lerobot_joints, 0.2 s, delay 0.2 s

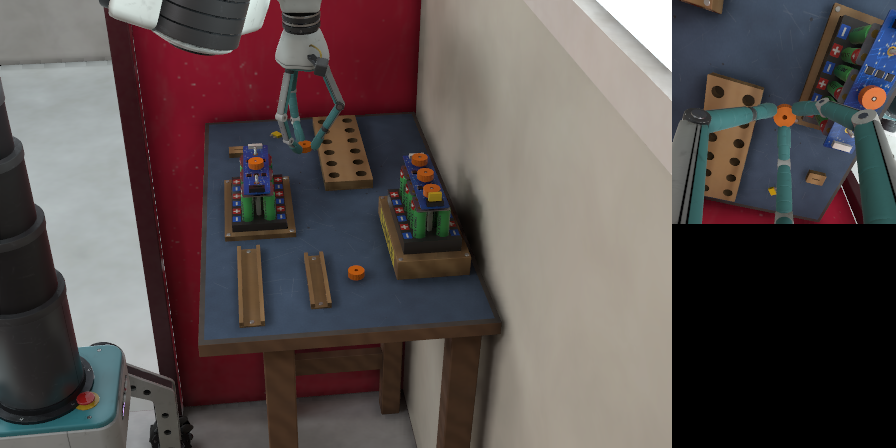R joints 75 22 -98 102 73 -79 -83, 519 15 97, 0 1 -100, -97 24 0, 19, tips 0 -15 199, 14 8 200, -14 8 199. Torso joints 454. Camera 410 -1320 804, 10 83 -55, 99 -12 -1
{"j1.pos": 75.1, "j2.pos": 22.2, "j3.pos": -98.5, "j4.pos": 102.5, "j5.pos": 72.7, "j6.pos": -79.2, "j7.pos": -82.9, "grip.pos": 11, "thumb_x.pos": 0.0, "thumb_y.pos": -15.3, "thumb_z.pos": 199.1, "index_x.pos": 14.3, "index_y.pos": 8.0, "index_z.pos": 199.7, "middle_x.pos": -14.0, "middle_y.pos": 8.2, "middle_z.pos": 199.2, "t1.pos": 454.2}

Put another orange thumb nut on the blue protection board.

{"j1.pos": 80.1, "j2.pos": 24.6, "j3.pos": -102.8, "j4.pos": 114.3, "j5.pos": 74.2, "j6.pos": -78.3, "j7.pos": -120.3, "grip.pos": 2, "thumb_x.pos": 0.0, "thumb_y.pos": -7.8, "thumb_z.pos": 197.0, "index_x.pos": 2.8, "index_y.pos": 1.5, "index_z.pos": 195.5, "middle_x.pos": -3.6, "middle_y.pos": 3.0, "middle_z.pos": 195.5, "t1.pos": 453.8}
